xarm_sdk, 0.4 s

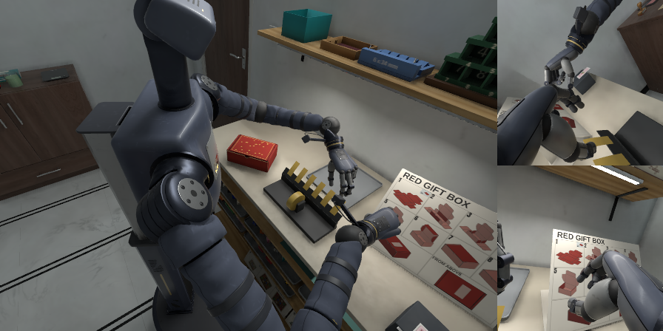R 621 -75 196, 39 53 -75, 86 8 51, 16, tips 15 25 124, 15 69 125, 6 43 75, -10 40 67, -21 39 60. L 539 57 189, 6 -30 -95, -20 93 -31, 60, tips 15 -10 124, 24 -84 125, 6 -85 125, -10 -40 66, -21 -40 59. Base. Camera 176 -498 807, 6 74 -67, 100 -6 2
right.set_servo_cartesian([620.5, -75.0, 196.0, 145.9, -25.1, 111.5])
right.set_gripper_position(146)
right.move_thumb(14.8, 24.8, 124.3)
right.move_index(15.2, 69.2, 125.3)
right.move_middle(6.1, 43.4, 74.5)
right.move_ring(-9.8, 40.2, 66.6)
right.move_little(-21.2, 39.1, 59.7)
left.set_servo_cartesian([539.0, 57.5, 189.0, -162.0, -0.2, -168.1])
left.set_gripper_position(529)
left.move_thumb(14.8, -9.6, 124.3)
left.move_index(23.5, -84.1, 125.3)
left.move_middle(6.2, -84.7, 125.2)
left.move_ring(-9.6, -40.1, 66.4)
left.move_little(-20.9, -39.5, 59.4)
base.move(0.0, 0.0, 0.0)

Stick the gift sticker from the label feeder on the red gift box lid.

right.set_servo_cartesian([634.4, -182.8, 172.0, 134.2, -22.3, 115.2])
right.set_gripper_position(144)
right.move_thumb(14.5, 24.0, 124.6)
right.move_index(14.9, 68.8, 125.9)
right.move_middle(6.0, 43.3, 74.6)
right.move_little(-21.0, 39.2, 59.8)
left.set_servo_cartesian([538.8, 57.4, 188.8, -162.0, -0.2, -168.1])
left.set_gripper_position(528)
left.move_thumb(14.9, -10.0, 124.3)
left.move_index(23.5, -83.9, 125.4)
left.move_middle(6.3, -84.5, 125.2)
left.move_ring(-9.7, -39.5, 65.8)
left.move_little(-21.6, -39.5, 59.6)
